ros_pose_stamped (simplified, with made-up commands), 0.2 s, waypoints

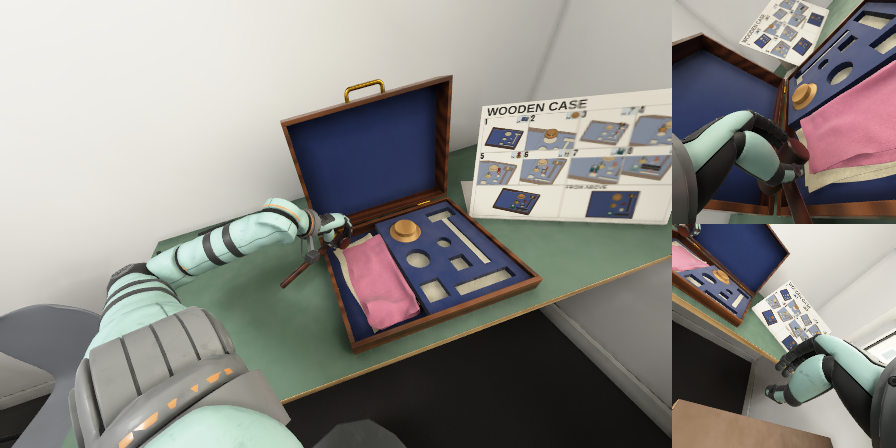R 481 -291 202, 19 16 -97, 74 62 25, 22, tips 13 22 105, 18 57 105, 4 57 105. L 416 387 89, 18 8 -98, -98 9 -17, 30, tips 13 -17 104, 18 -59 105, 3 -60 105. Base. Head 46 33. Camera 182 64 509, 43 60 -67, 70 -69 -18
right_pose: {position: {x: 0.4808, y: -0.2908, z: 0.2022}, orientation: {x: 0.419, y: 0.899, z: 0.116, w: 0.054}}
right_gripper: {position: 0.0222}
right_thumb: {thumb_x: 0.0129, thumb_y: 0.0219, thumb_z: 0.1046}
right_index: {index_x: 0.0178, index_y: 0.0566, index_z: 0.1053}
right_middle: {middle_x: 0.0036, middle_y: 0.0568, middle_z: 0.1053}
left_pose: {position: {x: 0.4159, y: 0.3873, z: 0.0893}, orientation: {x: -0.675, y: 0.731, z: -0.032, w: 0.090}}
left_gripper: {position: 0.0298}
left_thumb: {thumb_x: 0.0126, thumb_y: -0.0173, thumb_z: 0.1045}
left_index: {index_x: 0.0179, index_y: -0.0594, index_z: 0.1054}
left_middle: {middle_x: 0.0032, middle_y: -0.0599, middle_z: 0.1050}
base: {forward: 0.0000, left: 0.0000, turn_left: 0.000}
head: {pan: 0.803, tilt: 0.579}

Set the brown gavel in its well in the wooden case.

right_pose: {position: {x: 0.4813, y: -0.2908, z: 0.2020}, orientation: {x: 0.419, y: 0.899, z: 0.116, w: 0.054}}
right_gripper: {position: 0.0218}
right_thumb: {thumb_x: 0.0132, thumb_y: 0.0216, thumb_z: 0.1045}
right_index: {index_x: 0.0178, index_y: 0.0569, index_z: 0.1056}
right_middle: {middle_x: 0.0036, middle_y: 0.0571, middle_z: 0.1055}
left_pose: {position: {x: 0.4723, y: 0.3586, z: 0.0929}, orientation: {x: -0.729, y: 0.680, z: -0.020, w: 0.074}}
left_gripper: {position: 0.0146}
left_thumb: {thumb_x: 0.0156, thumb_y: -0.0465, thumb_z: 0.0945}
left_index: {index_x: 0.0171, index_y: -0.0399, index_z: 0.0993}
left_middle: {middle_x: 0.0035, middle_y: -0.0516, middle_z: 0.1025}
head: {pan: 0.801, tilt: 0.580}
